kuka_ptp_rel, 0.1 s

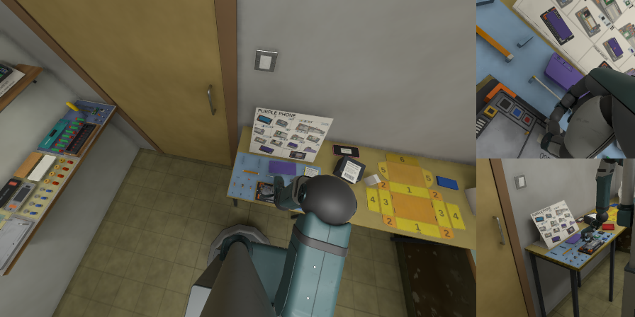R joints -85 62 115 -34 0, 91 483 27, 0 0 -100, 9 100 0, 0, tips 18 38 107, 19 52 108, 6 45 66. Torso joints 802. Base. Head 100 66. Camera -71 232 908, -7 40 -91, 98 18 0

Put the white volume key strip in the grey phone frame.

PTP_REL {A1 0.07, A2 0.33, A3 -0.21, A4 -0.12, A5 0.16}
